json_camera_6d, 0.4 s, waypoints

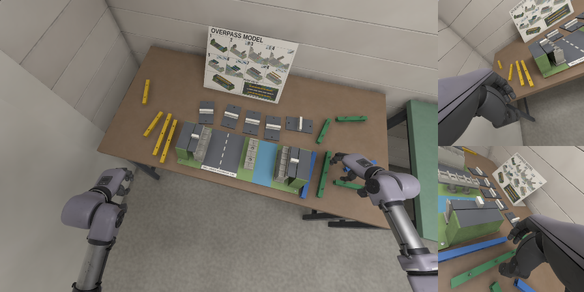R 478 97 802, 0 35 94, -32 -89 33, 52, tips 15 13 124, 24 80 125, 5 81 126, -11 40 66, -27 38 59. L -329 140 728, 0 36 93, 0 93 -36, 24, tips 15 -27 124, 22 -66 125, 5 -66 125, -11 -40 66, -27 -38 59. Base. Head 0 69. Camera 935, 0 -36 -93
{"right": {"position": [0.478, 0.097, 0.802], "rotation": [-0.949, 0.294, -0.114, -0.316, -0.889, 0.333], "gripper": 0.052, "thumb": [0.015, 0.013, 0.124], "index": [0.024, 0.080, 0.125], "middle": [0.005, 0.081, 0.126], "ring": [-0.011, 0.040, 0.066], "little": [-0.027, 0.038, 0.059]}, "left": {"position": [-0.329, 0.140, 0.728], "rotation": [1.000, 0.002, -0.004, -0.004, 0.933, -0.361], "gripper": 0.024, "thumb": [0.015, -0.027, 0.124], "index": [0.022, -0.066, 0.125], "middle": [0.005, -0.066, 0.125], "ring": [-0.011, -0.040, 0.066], "little": [-0.027, -0.038, 0.059]}, "base": [0.000, 0.000, 0.000], "head": [-0.002, 1.200]}

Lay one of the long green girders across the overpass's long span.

{"right": {"position": [0.621, 0.145, 0.817], "rotation": [-0.997, -0.069, 0.022, 0.072, -0.931, 0.357], "gripper": 0.052, "thumb": [0.015, 0.013, 0.124], "index": [0.024, 0.080, 0.125], "middle": [0.005, 0.081, 0.126], "ring": [-0.011, 0.040, 0.066], "little": [-0.027, 0.037, 0.059]}, "left": {"position": [-0.329, 0.140, 0.728], "rotation": [1.000, 0.004, -0.004, -0.005, 0.933, -0.360], "gripper": 0.024, "thumb": [0.015, -0.027, 0.124], "index": [0.022, -0.067, 0.125], "middle": [0.005, -0.066, 0.125], "ring": [-0.012, -0.040, 0.065], "little": [-0.027, -0.038, 0.059]}, "base": [0.000, 0.000, 0.000], "head": [-0.004, 1.200]}
